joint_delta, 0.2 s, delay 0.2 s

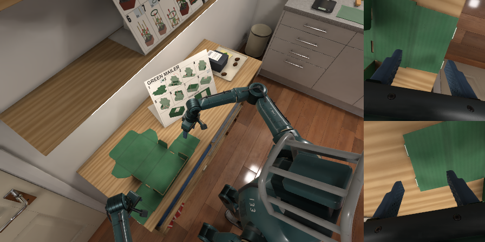R joints 94 41 -97 90 96 -80 47, 514 -185 907, 2 11 -99, -1 99 11, 70. L joints 93 52 -97 89 98 -82 36, 509 278 907, 0 -12 -99, 0 99 -12, 70. Torso joints 349. Base. Camera 247 281 1863, 30 -44 -85, -83 -55 0

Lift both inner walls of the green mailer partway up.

R500509484518486500510500 L497511490521479502511500 B500500500
